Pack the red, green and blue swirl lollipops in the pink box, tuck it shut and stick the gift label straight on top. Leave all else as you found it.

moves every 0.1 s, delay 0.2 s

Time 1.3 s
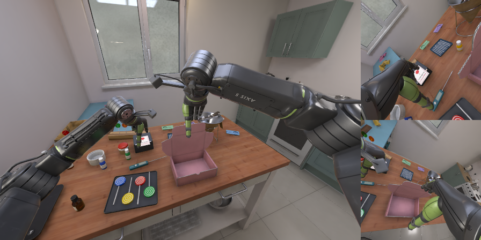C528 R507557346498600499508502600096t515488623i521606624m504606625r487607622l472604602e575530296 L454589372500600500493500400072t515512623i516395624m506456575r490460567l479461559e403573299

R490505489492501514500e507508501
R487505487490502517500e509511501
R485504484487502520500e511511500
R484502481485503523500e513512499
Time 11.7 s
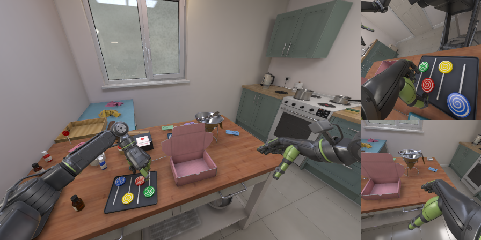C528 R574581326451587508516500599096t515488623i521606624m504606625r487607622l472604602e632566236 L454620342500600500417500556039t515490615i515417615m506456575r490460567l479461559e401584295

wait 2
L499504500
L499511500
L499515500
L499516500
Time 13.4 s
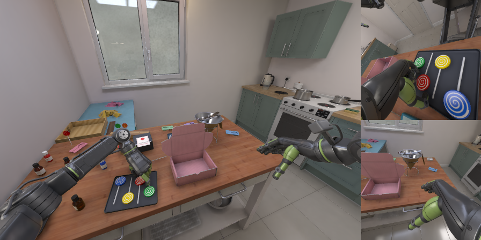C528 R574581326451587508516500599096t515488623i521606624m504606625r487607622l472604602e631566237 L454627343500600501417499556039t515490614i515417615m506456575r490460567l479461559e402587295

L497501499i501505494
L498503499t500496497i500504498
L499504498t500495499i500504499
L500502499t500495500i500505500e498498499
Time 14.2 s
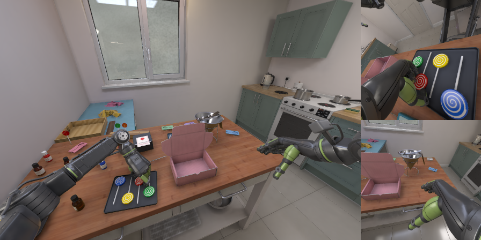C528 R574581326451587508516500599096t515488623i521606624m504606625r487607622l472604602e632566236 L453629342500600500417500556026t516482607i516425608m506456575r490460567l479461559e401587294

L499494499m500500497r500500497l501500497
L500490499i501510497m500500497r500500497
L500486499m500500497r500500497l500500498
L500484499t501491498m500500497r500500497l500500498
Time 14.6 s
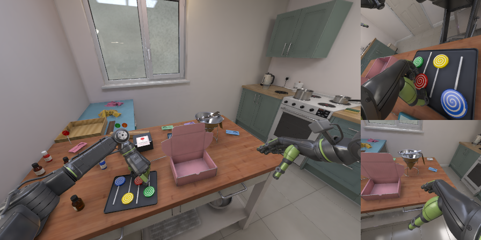C528 R574581326451587508516500599096t515488623i521606624m504606625r487607622l472604602e632566236 L453628342500600500417500556025t516480606i517425607m506456571r490460563l479461556e401586294

L499489499m500500497r500500497l500500498
hold
Lm500500497r500499497l500499498
hold
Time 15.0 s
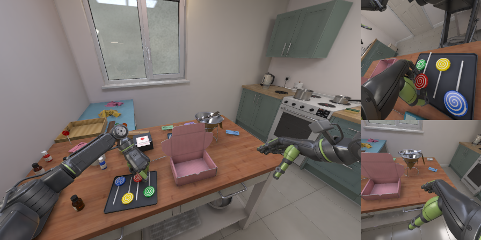C528 R574581326451587508516500599096t515488623i521606624m504606625r487607622l472604602e632566236 L453623342500600500417500556025t517481607i516426607m506456567r491460559l479461554e401585295

L500498500m501500497
L503489500500497500500
L506479499500493500500m500499498r499499499l500499499
L512473499501488500500
L519472499501484500500
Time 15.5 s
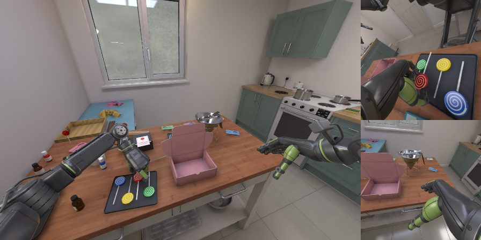C528 R575581326451587508516500599096t515488623i521606624m504606625r487607622l472604602e632566236 L454621342500600500416500555025t517481607i516426607m507456564r491459557l479460552e401584295

L525475497500482500500r500498499l500499500
L527480495500481500500
L529483492500482500500
L530485488500482499500e498497500
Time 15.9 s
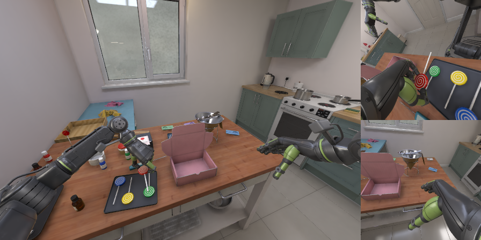C528 R574581326451587508516500599096t515488623i521606624m504606625r487607622l472604602e632566236 L462610342500600500406500535025t517481607i516426607m506455562r490458556l478459551e400582295

L533488483500481499500
L534491480500481500500
L535493482500482500500
L535496487500482499500
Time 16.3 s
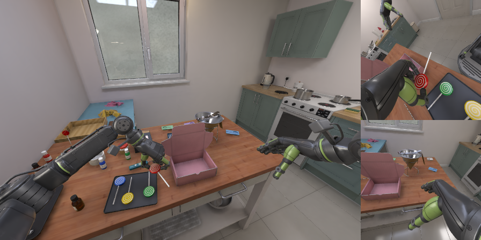C528 R574581326451587508516500599096t515488623i521606624m504606625r487607622l472604602e631566236 L475604337500600500400500507025t517481607i516426607m506455562r490457556l478458551e399580295

L533498498499482499500
L531499508499481500500
L528500517500481500500
L526502523501482500500
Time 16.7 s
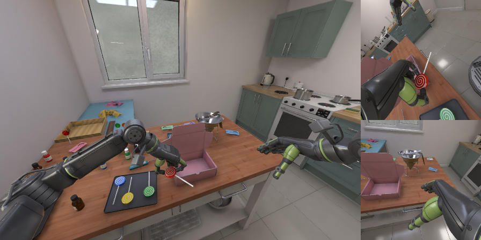C528 R574580326451587508516500599096t515488623i521606624m504606625r487607622l472604602e631566237 L491602332500600500402500480025t517481607i516426607m506455562r490457556l478458551e404581299

L524504527501482499500
L522507529500482499500
L518514527500483500500
L514519523501485500500
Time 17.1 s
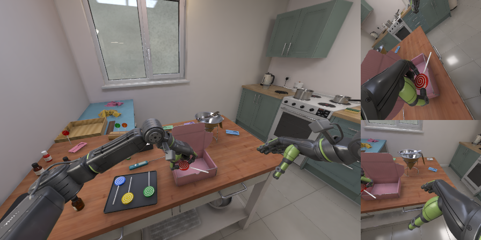C528 R574581326451587508516500599096t515488623i521606624m504606625r487607622l472604602e631566236 L503603342500600500412500453025t517481607i516426607m506455562r490457556l478458551e416580304

L507514514501490500500
L502507506500495500500
L500502502
hold
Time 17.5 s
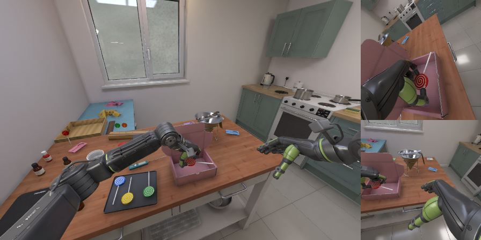C528 R574581326450587508516500599096t515488623i521606624m504606625r487607622l472604602e631566236 L510610352500600500424500436025t517481607i516426607m506455562r490457556l478458551e424582306

L499499499501500500500
hold
hold
L497506499
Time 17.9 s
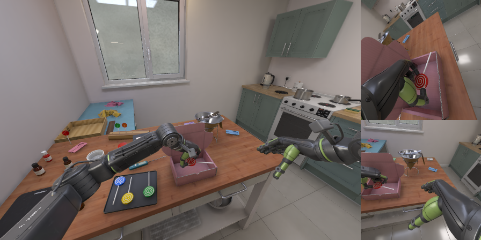C528 R574580326451587508516500599096t515488623i521606624m504606625r487607622l472604602e631566236 L510611353500600500425500434025t517481607i516426607m506455562r490457556l478458551e425583307

L497516499t499490497i501509498
L498529499
L498537499500499500500e498515493
L499532499
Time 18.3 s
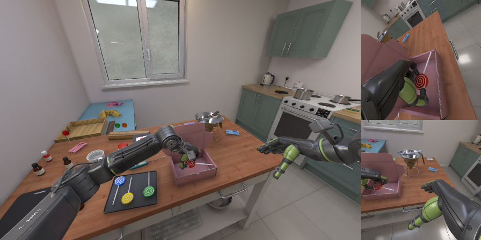C528 R574580326451587508516500599096t515488623i521606624m504606625r487607622l472604602e631566236 L510614353500600500425500434025t517481607i516426607m506455562r490457556l478458551e424584306

L499520499
L500509499
hold
L499499499
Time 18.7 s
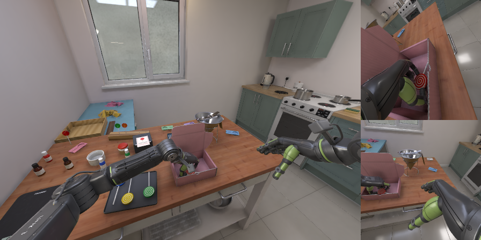C528 R574581326451587508516500599096t515488623i521606624m504606625r487607622l472604602e631566236 L509628352500600500425500434025t515480606i516425608m506455562r490457556l478458551e424590303

hold
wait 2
Lt501496499i501505499
L499498499t501500500i500501500
L499496499t499502501i500498500
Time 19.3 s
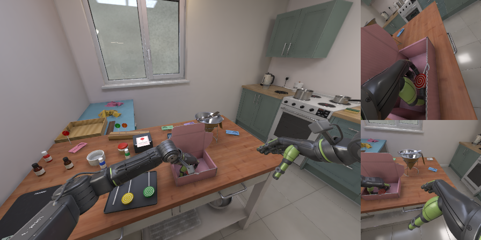C528 R574581326451587508516500599096t515488623i521606624m504606625r487607622l472604602e631566236 L509629353500600500425500434025t515480606i516425608m506455562r490457556l478458551e424591303

L499495500t498504502i499496501
L500493500t498505503i499494504m500501503r500501502l500501501
L500489499t500505504m500501506r500503503l501502505
L499481499t501503502i500498502r500502506l500501503
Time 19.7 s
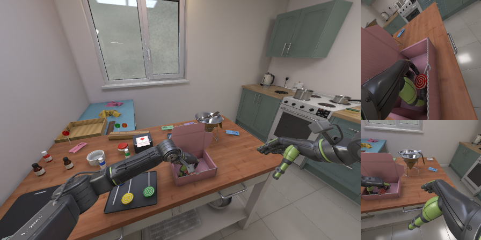C528 R574581326451587508516500599096t515488623i521606624m504606625r487607622l472604602e631566236 L509628353500600500425500434029t515483608i516422609m506455562r490457556l478458551e424590303

L499473499m500500506r500501504l501501506
L499469499m500500506l501501504
L499469498500501500500r500500502
L496472495500504500500m500500503r500500502l500500502
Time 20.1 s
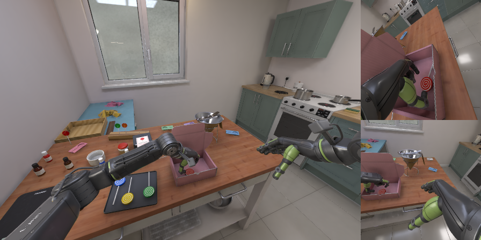C528 R574581326450587508516500599096t515488623i521606624m504606625r487607622l472604602e631566236 L509619352500600500425500434034t515487611i515419612m506456570r490459561l478460556e424587305

L492476489500507501500r500500502l500500501
L483479480500512501500r500500502l500500501
L475481471500516501500r500500502
L469486468499517501500r500500502
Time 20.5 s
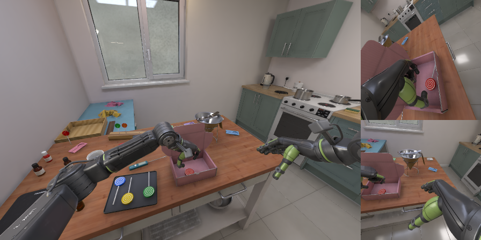C528 R574581326450586508516500599096t515488623i521606624m504606625r487607622l472604602e631566236 L507607349499600501420499440034t516487610i515419612m506456574r490459564l479461559e422582306

L467490469499518502500
L465493473499518502500
L464495477499518502500
L462496484500518501500e471496483
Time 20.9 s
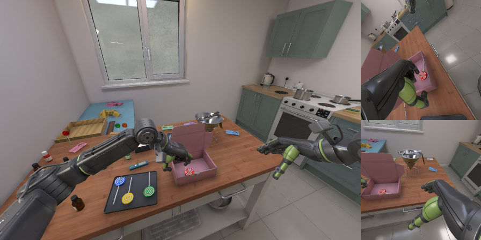C528 R574581326450587508516500599096t515488623i521606624m504606625r487607622l472604602e631566236 L494602336497600501407497463034t516487610i515419612m506456574r490460566l479461559e410580302

L459498492500518502500e474494484
L457499502499518502500
L456499510499518502500
L455501515499517502500
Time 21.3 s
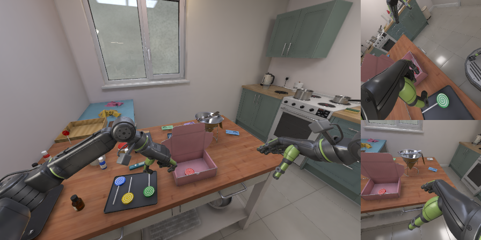C528 R575581326451587508516500599096t515488623i521606624m504606625r487607622l472604602e632566236 L477600331494600503401495489034t516487610i515419612m506456574r490460566l479461559e397578295

L455503519500517502500
L454505520500518502500
L455506518500518502500
L457508514500518502500
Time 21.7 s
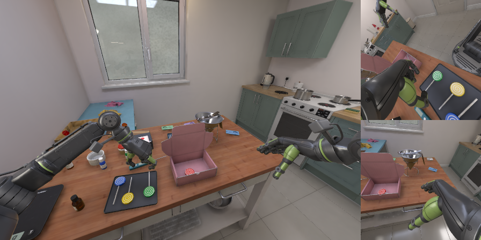C528 R575581326451587508516500599096t515488623i521606624m504606625r487607622l472604602e632566236 L457601339493600503402492516034t516487610i515419612m506456574r490460566l479461559e393577291

L458511511501518502500
L460514507501518502500
L463518503500518502500
L470525501500517502500
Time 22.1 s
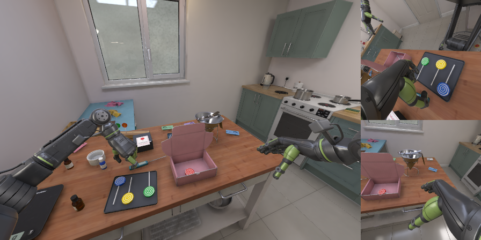C528 R575581326451587508516500599096t515488623i521606624m504606625r487607622l472604602e632566236 L439606345492600505410490541034t516487610i515419612m506456574r490460566l479461559e393576292

L479529499501514502500e500504499
L487521499501509502500e499502498
L494509499500504501500
L498503499
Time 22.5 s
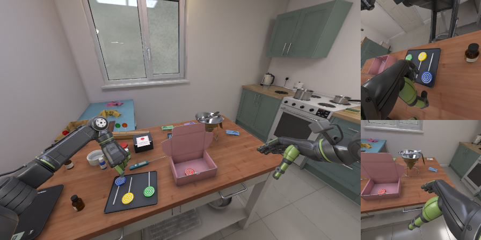C528 R575581326451587508516500599096t515488623i521606624m504606625r487607622l472604602e632566236 L427617345491599507422488561034t516487610i515419612m506456574r490460566l479461559e393577291

hold
hold
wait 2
L500507500
L499515500
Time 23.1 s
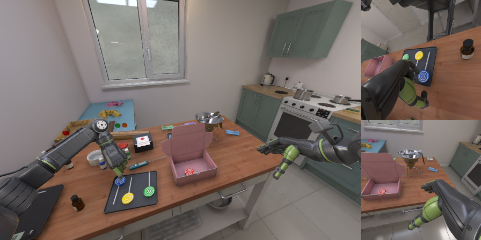C528 R575581326451587508516500599096t515488623i521606624m504606625r487607622l472604602e632566236 L426619345490599507423488563034t516487610i515419612m506456574r490460566l479461559e393577291

L499515500
L500511499
L501505496
L501501493
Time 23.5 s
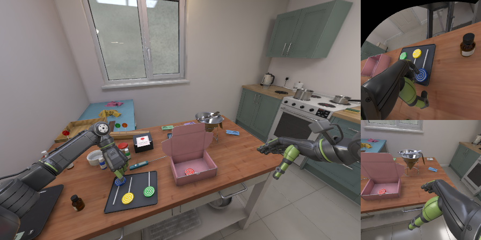C528 R575581326451587508516500599096t515488623i521606624m504606625r487607622l472604602e632566236 L426624346490599507423488563034t516487610i515419612m506456574r490460566l479461559e393579291

L500501491
L500500491
L500498494i499498500
L500496498
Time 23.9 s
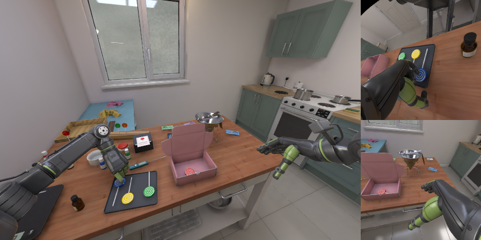C528 R574581326451587508516500599096t515488623i521606624m504606625r487607622l472604602e632566236 L426625344490599508423488563033t516487610i516420611m506456574r490460566l479461559e392580289

L500493499
L501491499
L503495496499500497500i500501500
L507500493497500495500
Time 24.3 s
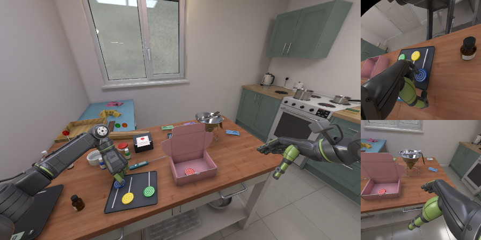C528 R575581326451587508516500599096t515488623i521606624m504606625r487607622l472604602e632566236 L426624343490599507423488563034t515487610i515419611m506456574r490460566l479461559e391580289

L510504491495500494500
L511506491495500494500
L507508494497500496500
L502508498
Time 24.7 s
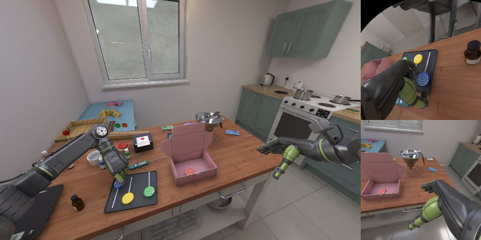C528 R575581326451587508516500599096t515488623i521606624m504606625r487607622l472604602e632566236 L430624340496600503423495563034t516487610i515419611m506456574r490460566l479461559e391581288

L500507499
L499506499
L499503499
L500501499
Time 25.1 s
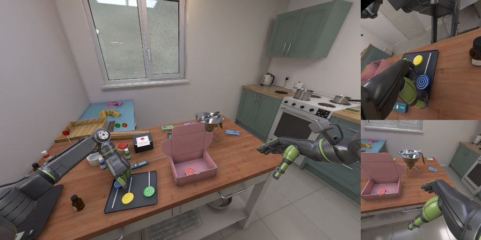C528 R575581326451587508516500599096t515488623i521606624m504606625r487607622l472604602e632566236 L432627339500600500422500563034t516487610i515419611m506456574r490460566l479461559e392583288

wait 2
Li500499500
L499501499
hold
Li500499501
Lt500501500
hold
Lt501496497i501505497
Lt501495497
L499501500
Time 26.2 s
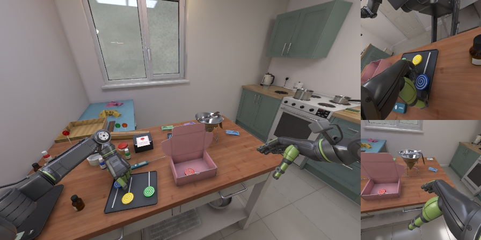C528 R575581326451587508516500599096t515488623i521606624m504606625r487607622l472604602e632566237 L432628339500600500422500563034t515487610i515420611m506456574r490460566l479461559e392584288

Lt500496499i500503499
L500499499t501495499i501505499
Lt500499499i500501499
Lt500496499i500504499m500500499r500500499l500500499
Lt500493498i501507497m500500497r500500497l500500497
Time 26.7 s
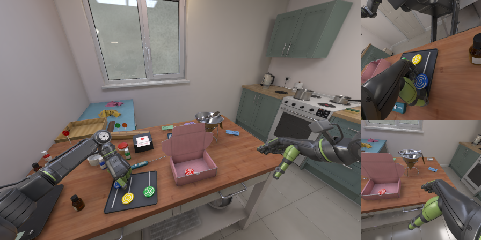C528 R575581326451587508516500599096t515488623i521606624m504606625r487607622l472604602e632566236 L432629339500600500422500563026t516482607i516425608m506456574r490460566l479461559e392584288

Lt501490498i502510497l501500497
L499500499m500500497r500500497
L499501499t501490498m500500497r500500497l501499498
L500502499m500500497l501500498
